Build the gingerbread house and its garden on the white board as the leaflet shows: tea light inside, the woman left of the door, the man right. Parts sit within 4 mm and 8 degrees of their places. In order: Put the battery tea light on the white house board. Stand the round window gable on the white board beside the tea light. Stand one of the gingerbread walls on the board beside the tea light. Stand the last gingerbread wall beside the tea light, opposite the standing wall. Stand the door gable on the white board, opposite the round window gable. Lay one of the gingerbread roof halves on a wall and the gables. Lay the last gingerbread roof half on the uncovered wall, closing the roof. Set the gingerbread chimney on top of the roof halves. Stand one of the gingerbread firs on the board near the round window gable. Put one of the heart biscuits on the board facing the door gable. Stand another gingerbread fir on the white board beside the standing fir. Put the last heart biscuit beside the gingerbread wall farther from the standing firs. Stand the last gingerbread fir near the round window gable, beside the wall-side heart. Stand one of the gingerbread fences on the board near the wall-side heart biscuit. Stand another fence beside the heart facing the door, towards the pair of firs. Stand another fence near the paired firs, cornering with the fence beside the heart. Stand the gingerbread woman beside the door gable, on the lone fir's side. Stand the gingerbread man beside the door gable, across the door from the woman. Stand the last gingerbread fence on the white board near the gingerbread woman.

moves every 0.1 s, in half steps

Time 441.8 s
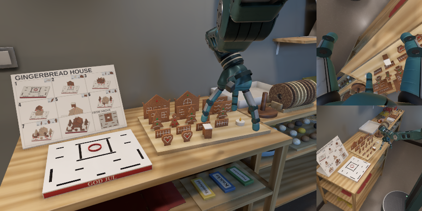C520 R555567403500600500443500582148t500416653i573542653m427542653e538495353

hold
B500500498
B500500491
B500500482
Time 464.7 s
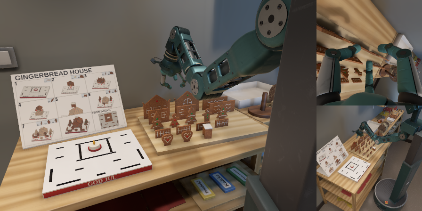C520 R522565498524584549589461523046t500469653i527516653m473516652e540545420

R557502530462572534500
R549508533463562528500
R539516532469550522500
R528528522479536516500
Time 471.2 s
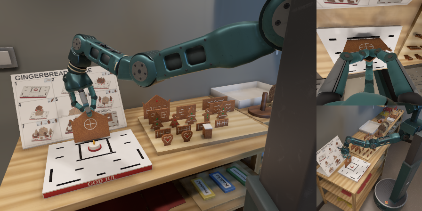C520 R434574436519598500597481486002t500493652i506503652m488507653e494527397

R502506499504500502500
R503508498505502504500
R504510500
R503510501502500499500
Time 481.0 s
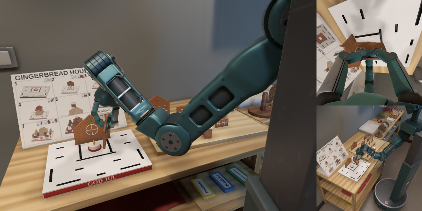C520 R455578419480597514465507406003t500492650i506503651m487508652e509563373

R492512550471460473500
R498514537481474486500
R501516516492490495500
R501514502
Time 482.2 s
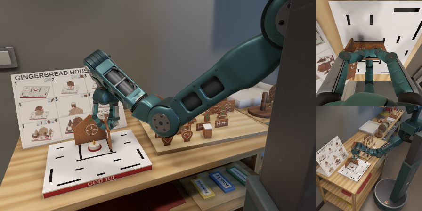C520 R454584426493600498486497401003t500492650i506503651m487508652e506557381

R500506504498498501500
R499506503498498501500
R499508503
R500510500
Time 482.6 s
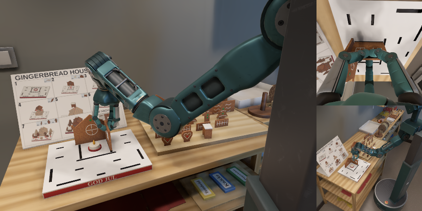C520 R454585426492600497487496401003t500492650i506503651m487508652e507557382

R500510500
R500510500
R500512500
R502512499m514492492
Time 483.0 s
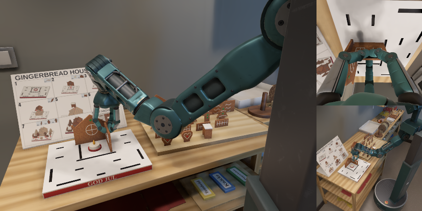C520 R453587426492600497487496401003t500492650i506503651m487508652e507558381

R502512499
R500510500
hold
hold
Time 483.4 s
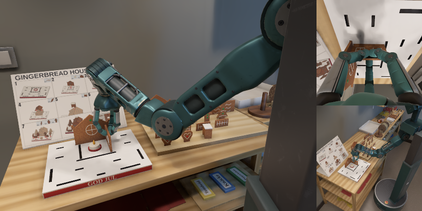C520 R453590426492600497487496401003t500492650i506503651m487508652e508558381

hold
Rt500505497i490494493m512493493
R500498500t500499499i498499497m507496496
Rt500492501i507504500m500500499
Rt500490502i510505501m497502500
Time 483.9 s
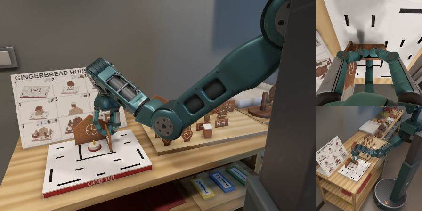C520 R453589426492600497487496401009t500488650i509505651m486508652e508558381

Rt500490503i510506502
Rt500495502
Rt500499501i502501501
R500496500t500498500i502501500m497502500
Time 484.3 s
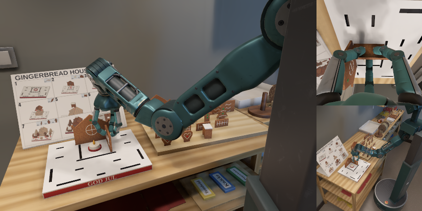C520 R453589426492600497487496401022t500481653i517510653m484509652e508558381

R500476500t500494500i505503500m494503501
R502454503
R515440524502504499500m496502500
R532440546501510497500
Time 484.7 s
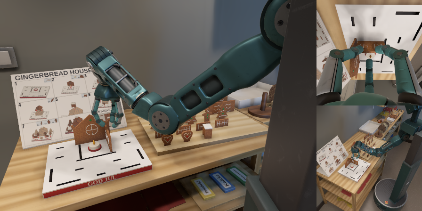C520 R455579430492600498485497401033t500475653i522512653m478512653e506556383

R552460571501516497500
R567484587501520497500
R578500593501522497500
R581504591501522497500
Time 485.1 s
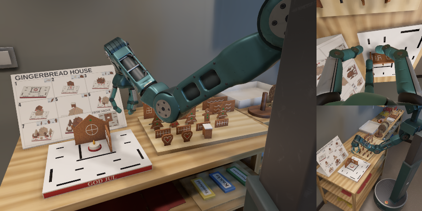C520 R470576448494600499470497405034t500475653i522513653m478513652e510552393

R587506585501520497500
R590506578501520497500
R593508576502522496500
R597508571502522496500
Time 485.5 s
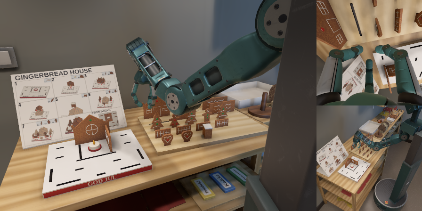C520 R489578466496600500455498410034t500475653i522513653m478513652e518551403

R601506566501522497500
R604506559501522497500
R606506556501520497500
R608508550500520496500
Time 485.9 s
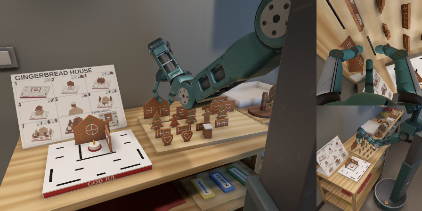C520 R512579479498600500442499418034t500475653i522513653m478513652e528550411

R609510545500520496500
R602514537501518497500
R574518524501514497500
R542518511501508497500
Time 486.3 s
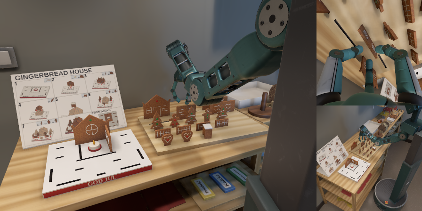C520 R530582486500600500433500426034t500475653i522513653m478513652e538550415

R517510504
R503504501
hold
R500500500
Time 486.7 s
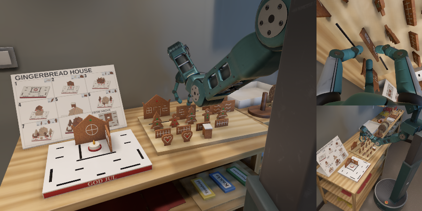C520 R531583486500600500432500426034t500475653i522513653m478513652e539550415

R500502500t500504500i497498500m502499500
R500512500t500506500i495497500m504498500
R498526501t500506500
R498532501498500501500t500506500i495497500m504498500
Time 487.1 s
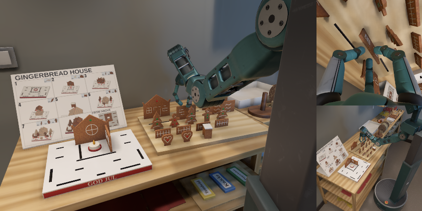C520 R531587486500600500432500426024t500481653i518510653m481511652e539551415

R500530500t500506500i495497500m504498500
R502518499t500506500i495497500m504498500
Rt500506500i495497500m504498500
Rt500506500i495497500m504497500
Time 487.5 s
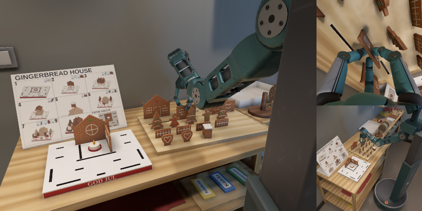C520 R531590486500600499432500426013t500487653i513507653m485508653e539552414

Rt500501499i499499499m504497500
Rm504497500
Rm505497500
hold
